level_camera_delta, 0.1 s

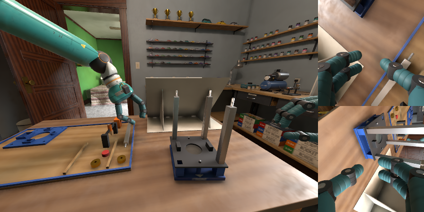R 312 126 229, -75 59 30, -55 -81 22, 22, tips 0 -20 146, 12 19 146, -12 19 146. L -89 172 393, 47 88 1, -72 39 -58, 28, tips 0 23 145, 12 -22 147, -12 -22 147. Base. Head 19 17. Camera 285, 0 30 96, 100 0 0

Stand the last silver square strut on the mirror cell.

R500500500500500500499t500500499i500500500m500500500 L483508509507517521501t500500500i500500500m500500500 B500500500
